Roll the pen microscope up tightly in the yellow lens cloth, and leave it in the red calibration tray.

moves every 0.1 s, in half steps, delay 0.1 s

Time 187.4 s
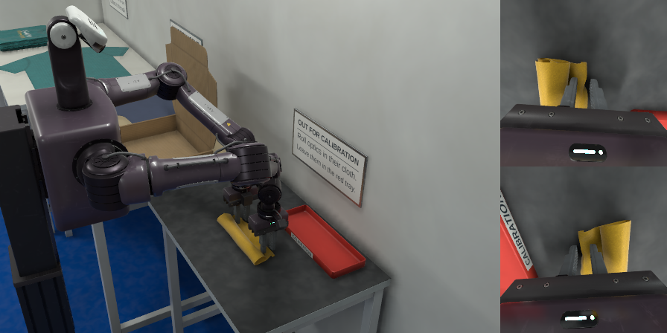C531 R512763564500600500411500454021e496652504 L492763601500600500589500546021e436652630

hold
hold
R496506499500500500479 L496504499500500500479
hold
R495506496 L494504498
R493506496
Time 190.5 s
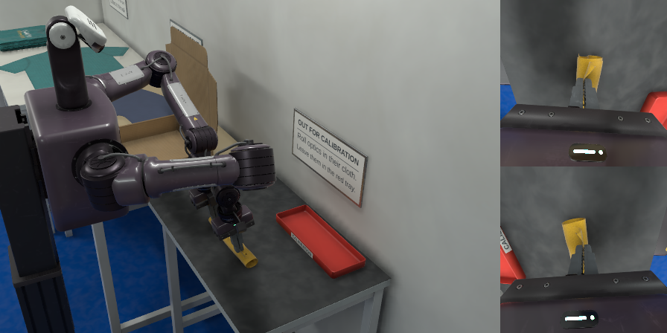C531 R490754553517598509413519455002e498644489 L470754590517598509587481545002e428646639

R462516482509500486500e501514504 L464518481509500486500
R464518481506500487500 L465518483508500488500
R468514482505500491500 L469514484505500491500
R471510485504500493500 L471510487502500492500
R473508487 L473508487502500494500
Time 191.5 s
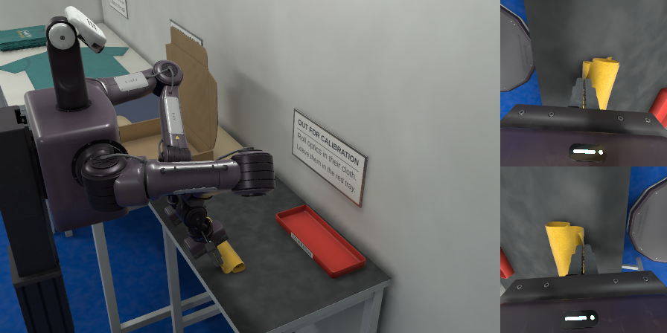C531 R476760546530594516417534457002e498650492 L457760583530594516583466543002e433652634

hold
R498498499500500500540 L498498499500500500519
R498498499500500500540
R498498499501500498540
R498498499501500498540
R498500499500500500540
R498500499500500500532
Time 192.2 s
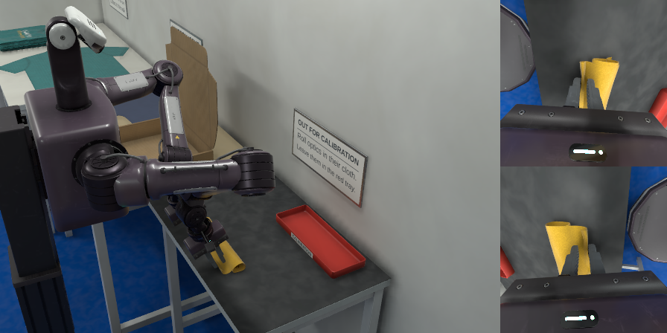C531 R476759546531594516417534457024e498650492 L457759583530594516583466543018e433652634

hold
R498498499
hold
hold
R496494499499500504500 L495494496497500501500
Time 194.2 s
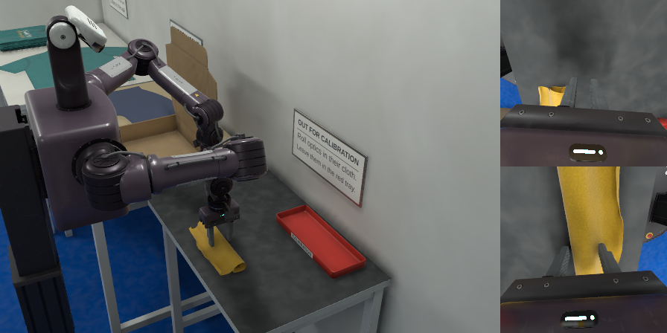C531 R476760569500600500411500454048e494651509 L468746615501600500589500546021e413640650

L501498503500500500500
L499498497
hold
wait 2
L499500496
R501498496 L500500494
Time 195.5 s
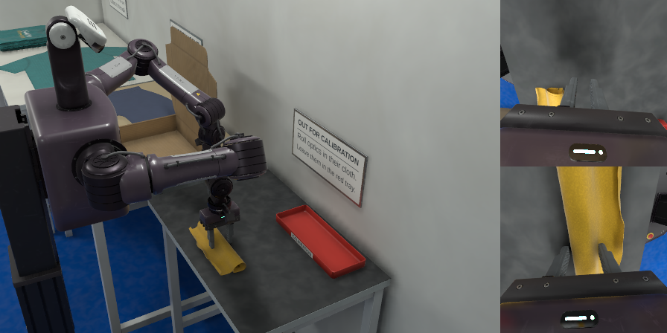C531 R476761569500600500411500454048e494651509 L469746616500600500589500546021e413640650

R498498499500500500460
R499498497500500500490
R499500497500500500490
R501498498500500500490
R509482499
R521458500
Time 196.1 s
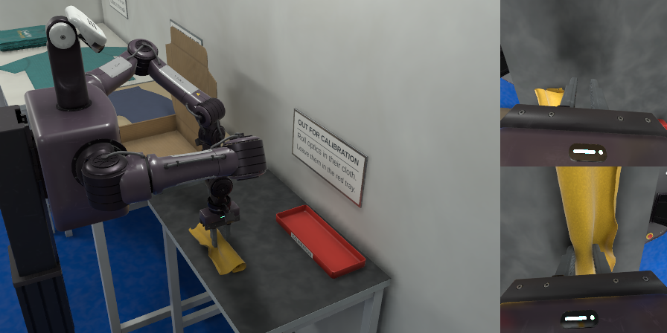C531 R476760569500600500411500454029e494651510 L469746616500600500589500546021e413640650

R535436500
R550426501
R570436505503500497500
R588456506504500493500
R602476509505500489500e499484496
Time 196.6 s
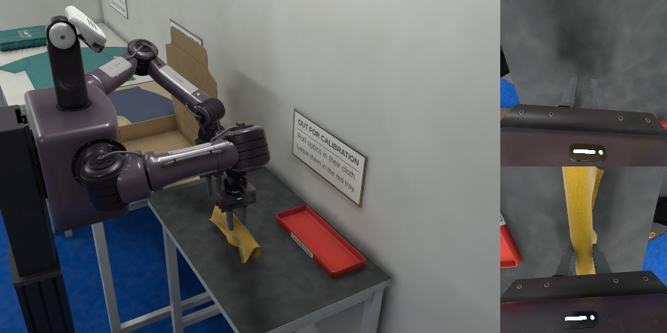C531 R491744570502600501411502454029e495642504 L469746616500600500589500546021e413640650

R608494508505500489500e498494506
R611500507505500489500e498500506
R609502506506500487500
R608500508506500487500
R608500508505498489500
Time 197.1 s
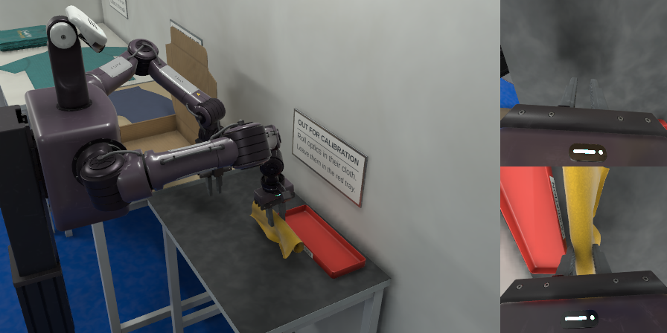C531 R522743573511599506412513454029e495640504 L469746616500600500589500546021e413640650

R608500508505498489500
R606502508506500487500
R600504510508500488500
R586512508505500489500
R558526503e474566551
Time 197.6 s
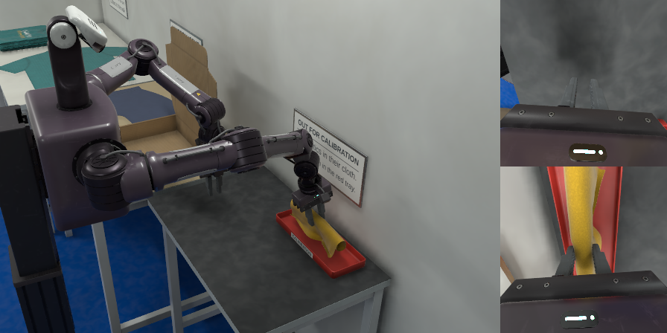C531 R552744576521597511414524454029e493647511 L469746616500600500589500546021e413640650

R525542501e472570544 Le509496497
R495544494e484548518
R478534489
R470528482
R469522480
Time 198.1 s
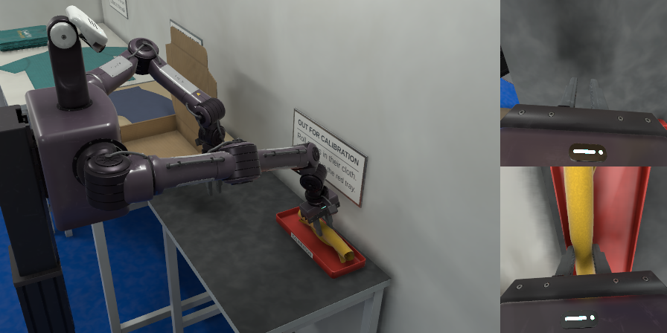C531 R555755576523597512415526454029e491659517 L469746616500600500589500546021e413639649

R474518483
R477516487502500501500
R484512491
hold
hold
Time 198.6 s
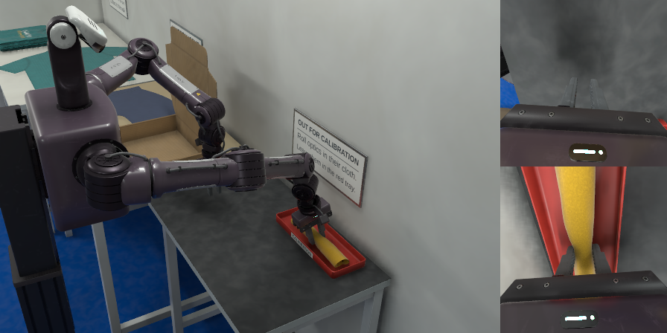C531 R550759573523597513415526455029e494659509 L469745616500600500589500546021e413640649

hold
R497500497500500500510
hold
hold
hold
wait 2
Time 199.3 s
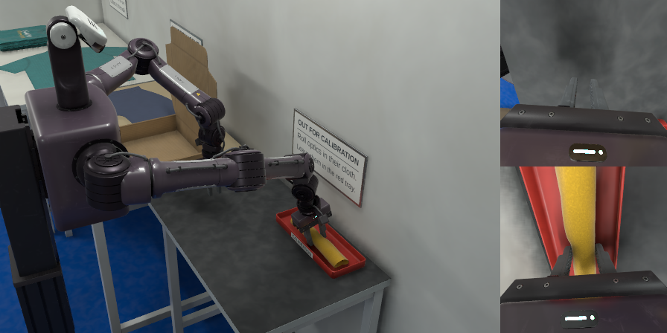C531 R550760573523597512415526455039e494659509 L469746616500600500589500546021e413640649

R493484496
R488460492
R483442488
R476434484
R459434477e509450459
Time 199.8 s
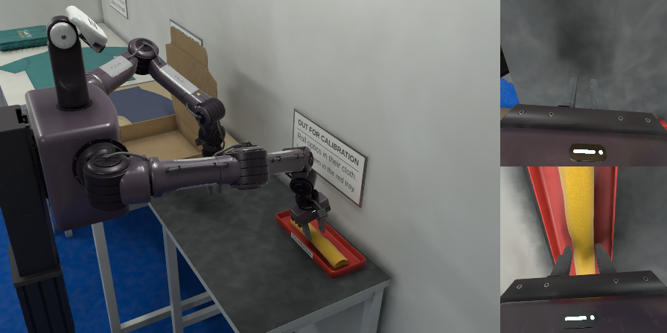C531 R548752572523596512415526455039e496653504 L469746616500600500589500546021e413640649

R439440467
R427448459
R421452457
R428460461
R444470470
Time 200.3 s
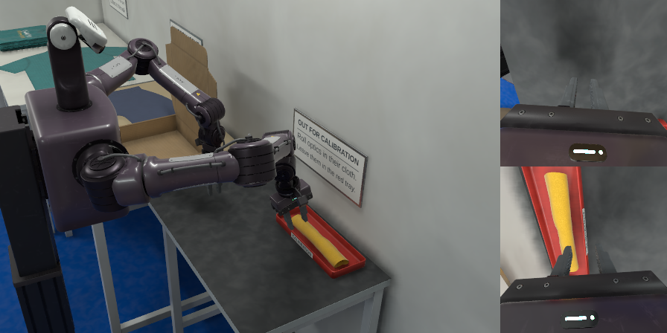C531 R531736563524596513415527455039e498641487 L469745616500600500589500546021e413640649

R464482481
R484492491
hold
hold
hold
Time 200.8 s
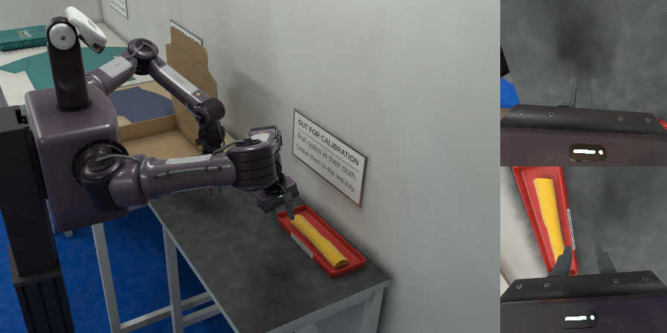C531 R523732558523596513415526455039e498639481 L469746616500600500589500546021e413640649

hold
hold
R496498501
hold
R498500499
hold
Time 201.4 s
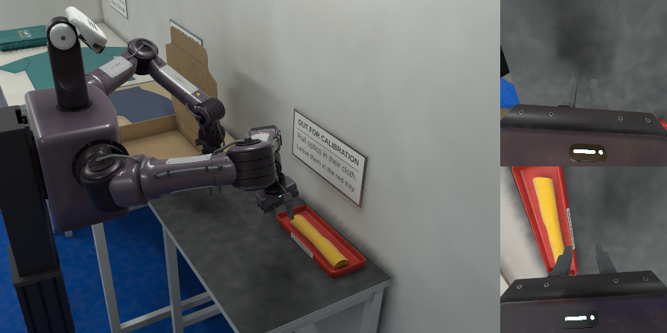C531 R523732558523597512415526455039e498639481 L469746616500600500589500546021e413640649

hold
hold
hold
hold
hold
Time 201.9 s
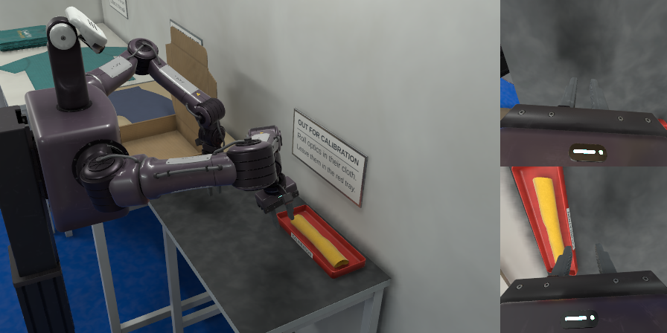C531 R523732558523597512415526455039e498639481 L469746616500600500589500546021e413640649

hold
hold
hold
hold
hold
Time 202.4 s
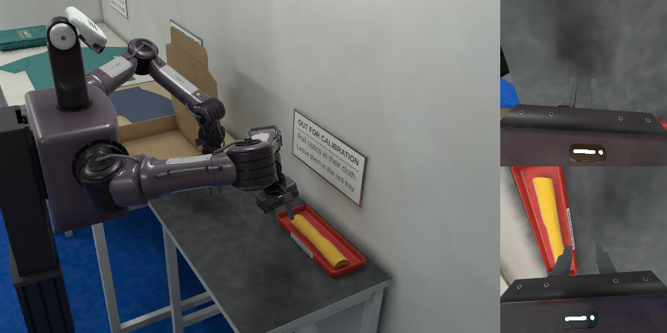C531 R523732558523597512415526455039e498639481 L469746616500600500589500546021e413640649

done
